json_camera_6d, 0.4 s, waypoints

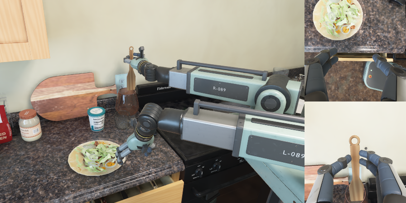R -103 -225 1253, -41 -42 81, 91 -15 39, 17, tips 0 -17 145, 12 17 146, -12 16 147. L -66 196 891, -25 63 73, 91 -11 41, 85, tips 0 52 145, 12 -51 147, -12 -50 146. Camera 707, 5 -89 -45
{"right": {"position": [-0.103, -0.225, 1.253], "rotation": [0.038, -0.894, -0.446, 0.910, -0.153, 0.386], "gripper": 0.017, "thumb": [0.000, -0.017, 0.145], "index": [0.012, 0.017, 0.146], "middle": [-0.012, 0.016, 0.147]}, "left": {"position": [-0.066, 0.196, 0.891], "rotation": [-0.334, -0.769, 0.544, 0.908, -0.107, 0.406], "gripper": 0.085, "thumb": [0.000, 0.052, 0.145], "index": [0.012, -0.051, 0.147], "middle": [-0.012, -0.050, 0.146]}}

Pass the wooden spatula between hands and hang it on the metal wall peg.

{"right": {"position": [-0.093, -0.250, 1.355], "rotation": [0.091, -0.882, -0.461, 0.903, -0.121, 0.411], "gripper": 0.002, "thumb": [0.000, -0.002, 0.138], "index": [0.012, 0.005, 0.142], "middle": [-0.012, 0.001, 0.141]}, "left": {"position": [-0.066, 0.196, 0.891], "rotation": [-0.334, -0.769, 0.544, 0.908, -0.107, 0.406], "gripper": 0.086, "thumb": [0.000, 0.052, 0.145], "index": [0.012, -0.051, 0.147], "middle": [-0.012, -0.051, 0.146]}}
